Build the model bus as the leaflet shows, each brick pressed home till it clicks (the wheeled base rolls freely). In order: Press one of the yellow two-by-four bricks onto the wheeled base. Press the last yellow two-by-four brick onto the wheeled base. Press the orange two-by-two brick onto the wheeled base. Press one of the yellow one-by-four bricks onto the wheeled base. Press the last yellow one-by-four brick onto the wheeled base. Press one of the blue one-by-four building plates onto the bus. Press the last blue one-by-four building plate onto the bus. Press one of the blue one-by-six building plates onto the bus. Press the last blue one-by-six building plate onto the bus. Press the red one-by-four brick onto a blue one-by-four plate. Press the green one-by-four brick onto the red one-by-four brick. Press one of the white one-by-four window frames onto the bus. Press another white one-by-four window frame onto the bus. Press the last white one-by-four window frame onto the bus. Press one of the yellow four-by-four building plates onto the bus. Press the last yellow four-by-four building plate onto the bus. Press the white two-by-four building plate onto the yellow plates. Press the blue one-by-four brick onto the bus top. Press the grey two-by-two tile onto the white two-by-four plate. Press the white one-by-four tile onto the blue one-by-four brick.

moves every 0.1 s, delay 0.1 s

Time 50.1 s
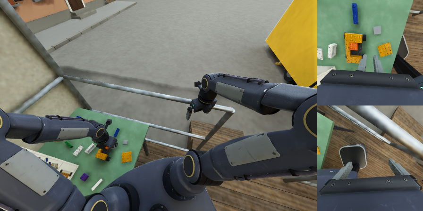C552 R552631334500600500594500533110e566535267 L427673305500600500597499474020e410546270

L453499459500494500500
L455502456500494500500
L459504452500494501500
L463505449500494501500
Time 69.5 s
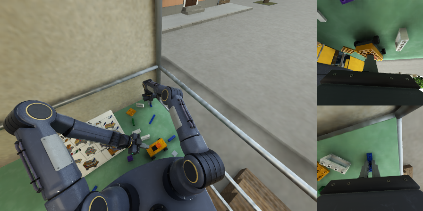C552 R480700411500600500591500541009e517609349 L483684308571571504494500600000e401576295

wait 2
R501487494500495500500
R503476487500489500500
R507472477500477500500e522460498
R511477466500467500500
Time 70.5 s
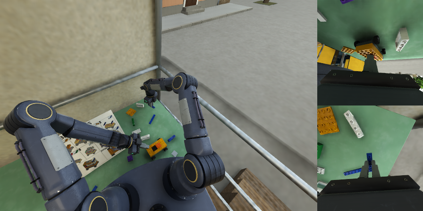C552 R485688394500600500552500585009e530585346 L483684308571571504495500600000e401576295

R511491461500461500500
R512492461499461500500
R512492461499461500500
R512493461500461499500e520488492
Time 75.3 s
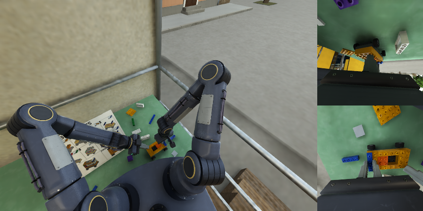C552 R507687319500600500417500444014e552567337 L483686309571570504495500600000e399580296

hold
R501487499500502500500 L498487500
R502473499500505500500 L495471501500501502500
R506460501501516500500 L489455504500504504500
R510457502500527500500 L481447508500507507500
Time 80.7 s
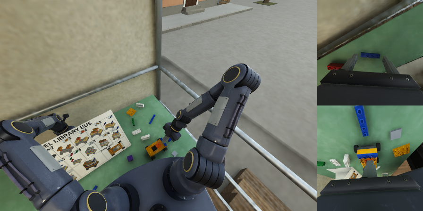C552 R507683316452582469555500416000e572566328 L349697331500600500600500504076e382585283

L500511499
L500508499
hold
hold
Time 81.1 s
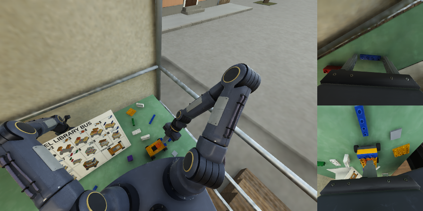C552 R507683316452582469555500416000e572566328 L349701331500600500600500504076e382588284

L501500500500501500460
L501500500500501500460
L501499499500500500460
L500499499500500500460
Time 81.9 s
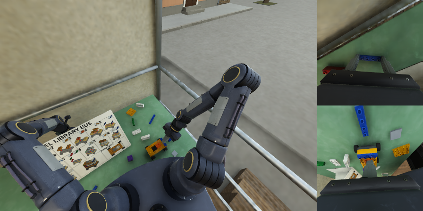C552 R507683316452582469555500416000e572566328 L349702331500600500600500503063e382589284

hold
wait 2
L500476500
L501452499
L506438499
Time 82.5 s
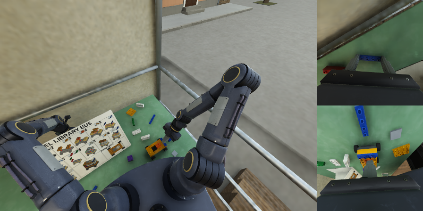C552 R507683316452582469555500416000e572566328 L349699331500600500600500503063e382587284

L512439497
L517436499500502500500
L521436500500503500500
L525437502499504500500
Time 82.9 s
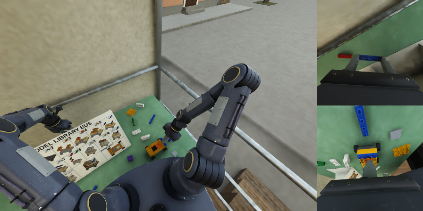C552 R507683316452582468555500416000e572566328 L353673331500600501600500502063e388568277

L527440505499506500500
L531441508500508500500
L535444509500509499500
L541449510499511499500
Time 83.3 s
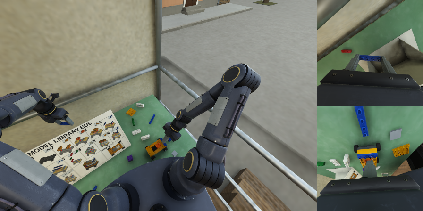C552 R507683316452582468555500416000e572566329 L364647333499600501600501494063e398554270

L547453512499513500500
L552462510500515500500
L557469507500516500500
L561479503500517500500
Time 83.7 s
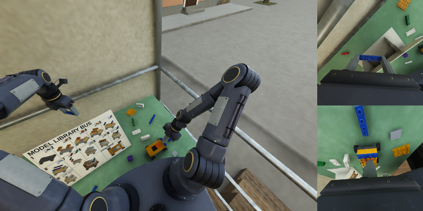C552 R507683316452582468555500416000e572566328 L383627337500600500597500475063e406546265

L564487499500517500500
L565496493500516499500
L565503489500516499500
L563511486500515499500
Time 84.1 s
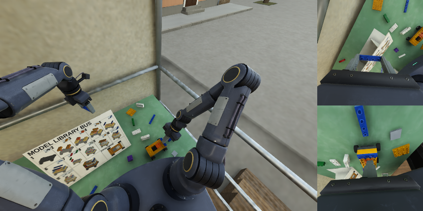C552 R507683316452582468555500416000e572566329 L410622337499600500588501452063e412542261

L563516482500514500500
L559521480500513500500
L556525478500512499500
L553529477500511499500
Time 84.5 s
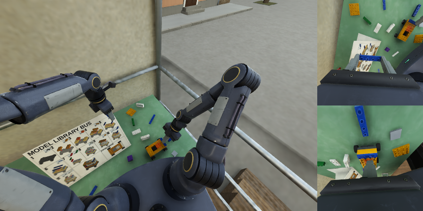C552 R507683316452582469555500416000e572566329 L437628331499600500576501435063e417539261

L552533475500510499500
L549536475500509500500
L547540474500508500500
L542542475500507499500
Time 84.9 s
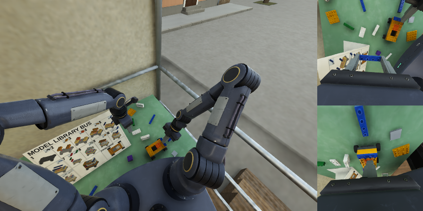C552 R507683316452582469555500416000e572566329 L459642321499600500565501424063e424540266

L538546476500506499500
L534551477500505499500
L530553478500505500500
L523551481
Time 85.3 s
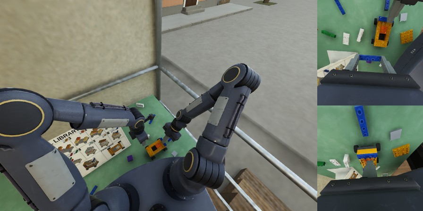C552 R507683316452582469555500416000e571566329 L475663311500600500558500419063e436544279

L517547484501502499500
L511539488
L505528492
L501516496500500500500
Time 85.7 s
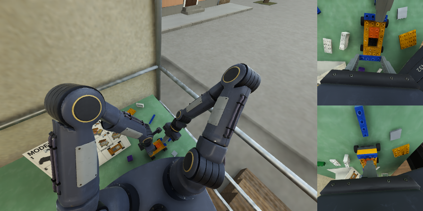C552 R506683316452582469555500416000e571566329 L483683304500600500555500417063e454552290

L500506499
hold
hold
hold
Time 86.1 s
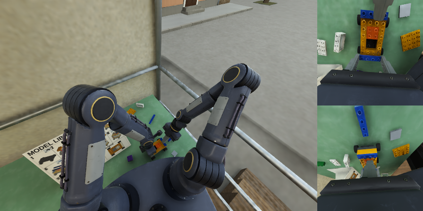C552 R506683316452582469555500416000e571566329 L484687303500600500555500417063e458555292

hold
hold
hold
L499500499
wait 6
R499501498 L499499498
R499502498 L499499497
R499503498500499500500 L499500498
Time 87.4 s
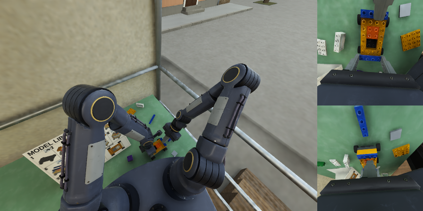C552 R506683316452582468555500416000e571566329 L484687303500600500555500417063e458555292

R500503499
R500503499 L500501499
R499502499 L500502499
R499502499 L500503499
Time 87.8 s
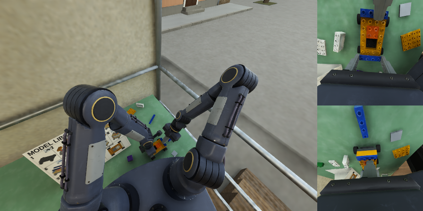C552 R506684316452582468556500417000e571567330 L484687303500600500555500417063e458555292

R499502499 L499503498
L499503498
R500501499 L498504498
L499505498
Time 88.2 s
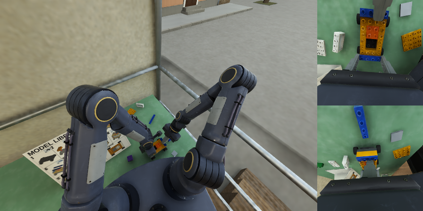C552 R506685316452582468556500417000e571568331 L484688303500600500555500416063e459556293

hold
hold
L498502498
hold
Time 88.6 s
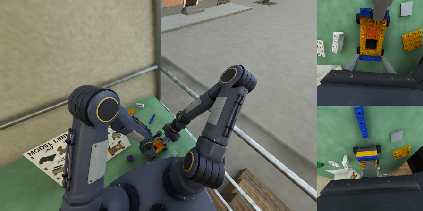C552 R506685316452582468556500417000e571568331 L484689303500600500555500416063e460556293

L499501498
L499499499499499500510
L499499499499499500505
L499499499500500500500
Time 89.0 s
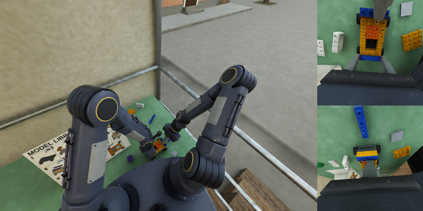C552 R506685316452582468556500417000e571568331 L484689303500600500555500417063e459556293

hold
hold
hold
hold
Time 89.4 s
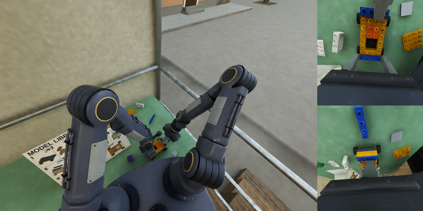C552 R506685316452582468556500417000e571568331 L483689303500600500555500417068e459556293

hold
L500491499
L500484499
L499487498
hold
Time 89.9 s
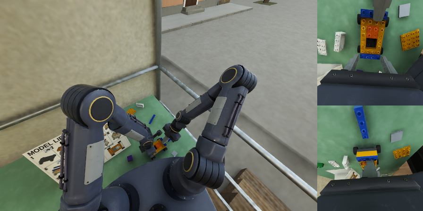C552 R506685316452582468556500417000e571568331 L484685303500600500555500417068e457554291

hold
L500500500500500500460
L500500499500500500460
L500499499500500500460
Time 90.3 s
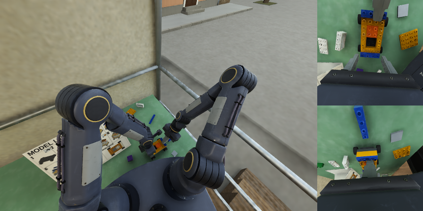C552 R506685316452582468556500417000e571568331 L483685303500600500555500417068e456554291

L500499499500500500460
L500500499500500500460
L499500499500500500467
hold
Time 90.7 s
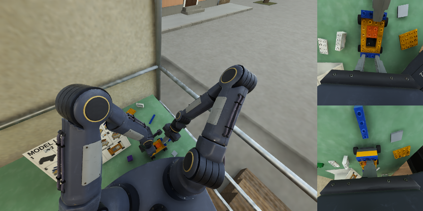C552 R506685316452582468556500417000e571568331 L484685303500600500555500417028e456554291

hold
hold
hold
hold
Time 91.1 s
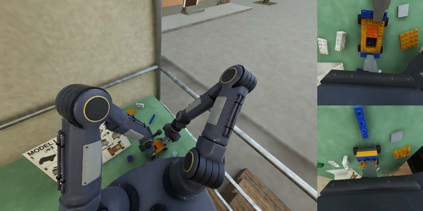C552 R506685316452582468556500417000e571568331 L483685303500600500555500417000e456554291

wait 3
L500500499
L500502499
L500504499
L499506499
L498507498
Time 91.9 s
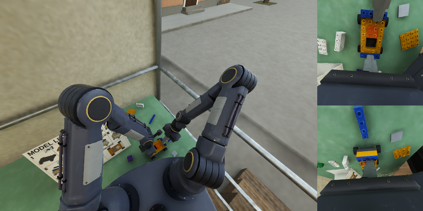C552 R506685316452582468556500417000e571568331 L484686303500600500555500417000e457554292

L498506498
L498506498
hold
hold
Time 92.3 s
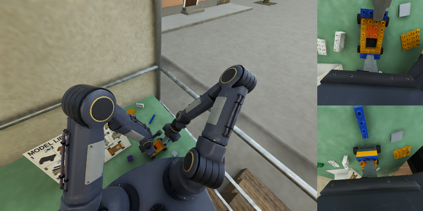C552 R506685316452582468556500417000e571568331 L483687303500600500555500417000e458555292

L499503498
L500500499
L500498499
L500497499
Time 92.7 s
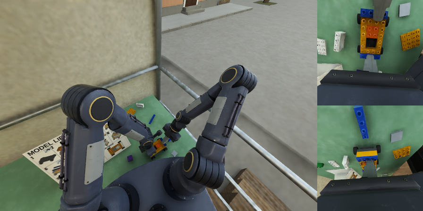C552 R506685316452582468556500417000e571568331 L484686303500600500555500417000e458555292

hold
hold
L499499499
hold
R500499499
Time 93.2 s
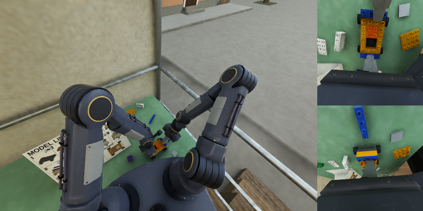C552 R506685316452582468556500417000e571568331 L483686303500600500555500417000e457554292

R500488499
R501474499501499499500e500476480
R505458500502495497500e497461465
R510447502503490496500 L500496498
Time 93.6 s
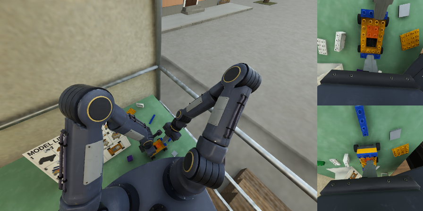C552 R507680316453582468556500417000e571563326 L483686303500600500555500417000e457554292

R516443504505484494500 L500479499
R523443506507479493500 L500462502501499500500
R528446508509474492500 L499462518501495500500
R533449511511470491500 L501472536500491500522
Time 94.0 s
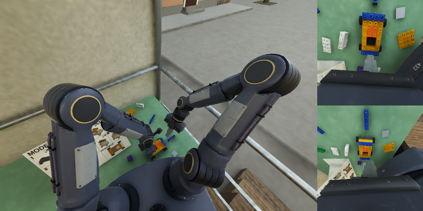C552 R514657318467588466572501431000e568544304 L484678303500600500556500417000e451550287

R535455513513468492500 L502488551499488500500
R537457515515466493500 L502500560500485500500
R536463515516466495500 L501509561500484500500
R534468515517466496500 L502512561501485500500
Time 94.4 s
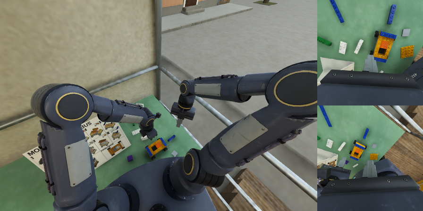C552 R528638324491596475595501469000e567537283 L484671323500600500569500427000e446552291

R531476514515469498500 L502515561501485500500
R526484512513474500500 L501519560501485500500
R517496508509482500500 L501524557501486500500
R509505504505489500500 L501528554501487500500
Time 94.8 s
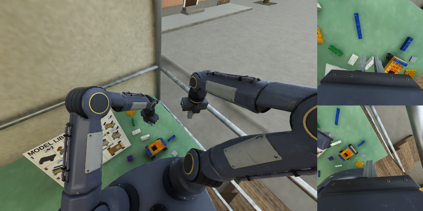C552 R541627330500600495599501514000e565535266 L485677349500600499583500445022e449567304

R504506501502495500500 L502531545501489500500
L501533534501491500500
L500530519501494500500
L500523508
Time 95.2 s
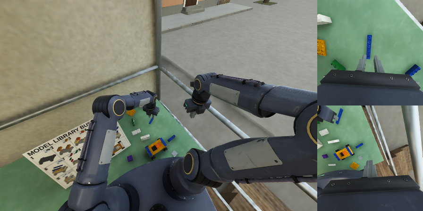C552 R544629331500600500597500524000e564535264 L486690369500600499591500459022e454587313

R499499499 L500513502
hold
hold
hold
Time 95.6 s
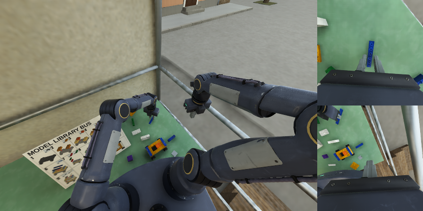C552 R544629331500600500597500524000e564535264 L486697371500600499592500461022e456593315

hold
hold
R498499499
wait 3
L499504499500501500500
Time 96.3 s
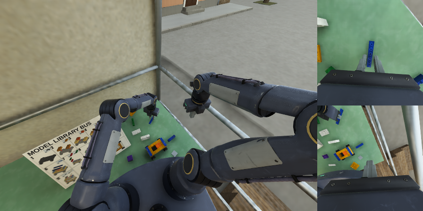C552 R544629331500600500597500524000e564535265 L486697371500600500592500461022e456593315

L499508499500502500500
L500508499
L500505499
L500503498
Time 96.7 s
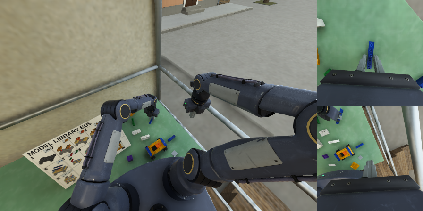C552 R544629331500600500597500524000e564535265 L486700371500600500591500460022e456595315

hold
hold
L499499499500500500478
hold
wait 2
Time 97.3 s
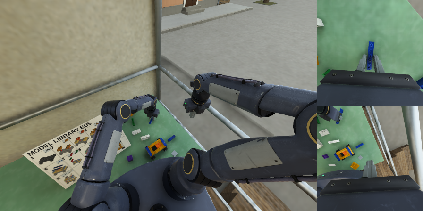C552 R544629331500600500597500524000e564535265 L486700371500600500591500460022e456595316

L500499499
hold
hold
hold
L500485495501502500500
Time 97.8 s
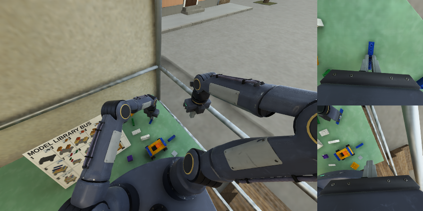C552 R544629331500600500597500524000e564535265 L486700371500600499591500460009e456595316

L501471488501504500500
L503463471500508500500
L504464453499513500500
L505469442499517500500
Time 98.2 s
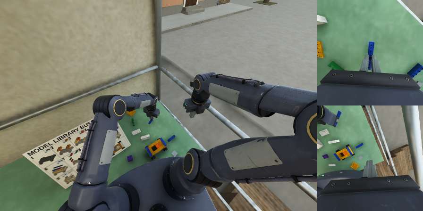C552 R544629331500600500597500524000e564535264 L487689363500600500588500452009e455584312

L506475436499519500500
L507483433499519500500e494463476
L507488432499519500500e497468477
L506495437499518500500e502476480
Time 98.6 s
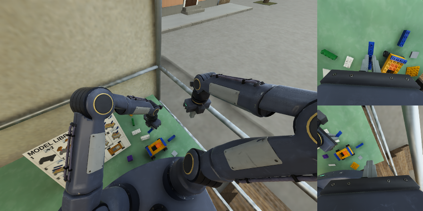C552 R544629331500600500597500524000e564535265 L490680337500600500572500430009e452565302

L505501444500516500500e507483484
L504509460500512500500
L502513478499506500500
L500511490499503500500
